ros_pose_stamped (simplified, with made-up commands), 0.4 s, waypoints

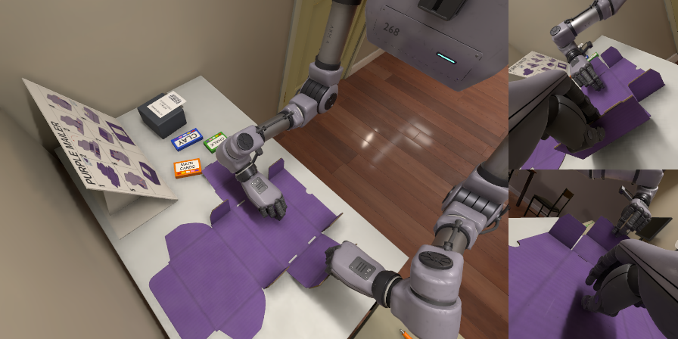R 394 -28 24, -2 41 -91, -3 91 41, 15, tips 15 32 125, 22 63 125, 5 62 125, -11 40 66, -27 38 60. L 403 178 110, 0 -20 -98, 1 98 -20, 2, tips 14 -30 124, 20 -48 125, 5 -47 125, -12 -43 56, -28 -40 51. Base. Camera 663 134 746, -38 -37 -85, -75 66 4
right_pose: {position: {x: 0.3936, y: -0.0284, z: 0.0244}, orientation: {x: 0.016, y: -0.978, z: -0.208, w: 0.005}}
right_gripper: {position: 0.0152}
right_thumb: {thumb_x: 0.0146, thumb_y: 0.0322, thumb_z: 0.1251}
right_index: {index_x: 0.0219, index_y: 0.0627, index_z: 0.1251}
right_middle: {middle_x: 0.0050, middle_y: 0.0621, middle_z: 0.1248}
right_ring: {ring_x: -0.0113, ring_y: 0.0400, ring_z: 0.0661}
right_little: {little_x: -0.0271, little_y: 0.0377, little_z: 0.0596}
left_pose: {position: {x: 0.4030, y: 0.1777, z: 0.1100}, orientation: {x: -0.004, y: -0.995, z: 0.101, w: 0.001}}
left_gripper: {position: 0.0024}
left_thumb: {thumb_x: 0.0144, thumb_y: -0.0301, thumb_z: 0.1235}
left_index: {index_x: 0.0204, index_y: -0.0477, index_z: 0.1247}
left_middle: {middle_x: 0.0050, middle_y: -0.0473, middle_z: 0.1250}
left_ring: {ring_x: -0.0118, ring_y: -0.0428, ring_z: 0.0557}
left_little: {little_x: -0.0276, little_y: -0.0397, little_z: 0.0511}
base: {forward: 0.0000, left: 0.0000, turn_left: 0.000}

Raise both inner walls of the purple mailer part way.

right_pose: {position: {x: 0.3921, y: -0.0282, z: 0.0156}, orientation: {x: 0.016, y: -0.978, z: -0.210, w: 0.005}}
right_gripper: {position: 0.0366}
right_thumb: {thumb_x: 0.0096, thumb_y: 0.0113, thumb_z: 0.1261}
right_index: {index_x: 0.0218, index_y: 0.0629, index_z: 0.1252}
right_middle: {middle_x: 0.0050, middle_y: 0.0623, middle_z: 0.1249}
right_ring: {ring_x: -0.0113, ring_y: 0.0400, ring_z: 0.0662}
right_little: {little_x: -0.0271, little_y: 0.0377, little_z: 0.0601}
left_pose: {position: {x: 0.4023, y: 0.1940, z: 0.1243}, orientation: {x: -0.005, y: -0.992, z: 0.123, w: -0.001}}
left_gripper: {position: 0.0239}
left_thumb: {thumb_x: 0.0154, thumb_y: -0.0203, thumb_z: 0.1235}
left_index: {index_x: 0.0226, index_y: -0.0652, index_z: 0.1252}
left_middle: {middle_x: 0.0050, middle_y: -0.0636, middle_z: 0.1248}
left_ring: {ring_x: -0.0118, ring_y: -0.0418, ring_z: 0.0607}
left_little: {little_x: -0.0277, little_y: -0.0387, little_z: 0.0551}
base: {forward: -0.0001, left: -0.0001, turn_left: 0.000}
